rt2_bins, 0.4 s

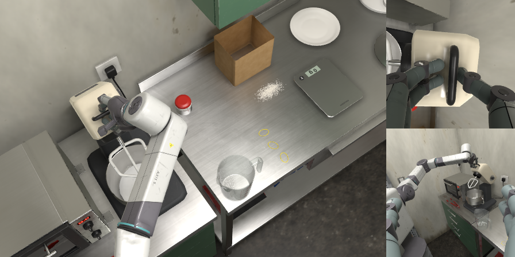R 447 -92 630, -24 97 -7, 96 23 -14, 126, tips 0 -75 146, 12 74 147, -12 74 147. L 464 790 462, 28 67 -69, 49 52 70, 13, tips 0 13 145, 12 -16 146, -12 -16 146. Camera -52 378 1483, 44 15 -88, 20 -98 -7

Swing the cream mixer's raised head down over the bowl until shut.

0 129 129 128 128 128 128 0 128 128 128 128 128 128 128 128 128 113 112 112 135 122 127 255 128 129 128 128 132 128 128 132 128
